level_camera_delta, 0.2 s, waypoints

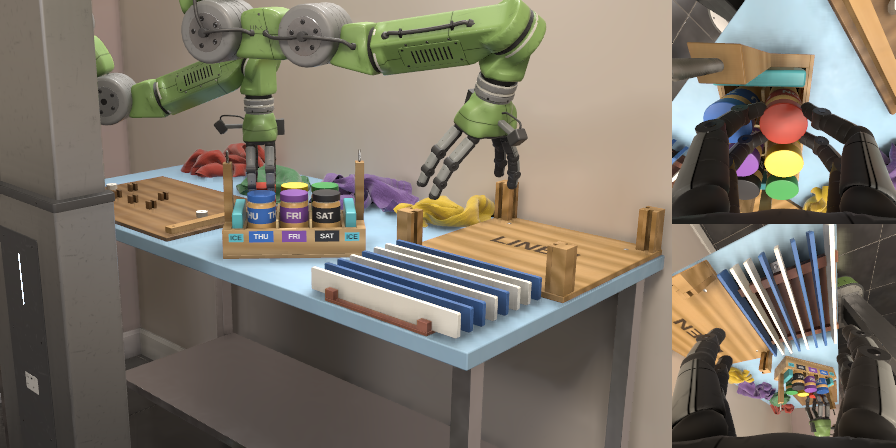R 209 310 1347, -16 94 31, -89 0 -46, 126, tips 18 -74 147, 18 74 147, -18 74 147, -18 -74 147. L -150 408 1732, 2 100 0, -4 0 100, 36, tips 20 25 145, 18 -27 146, -18 -26 146, -18 25 145. Base. Camera 532, 0 27 96, 100 0 0

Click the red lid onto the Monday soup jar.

R499500500500500500500i500500500m500500500r500500500 L498517500500500501485t499468485i502546475m502544476r502456477 B500500500
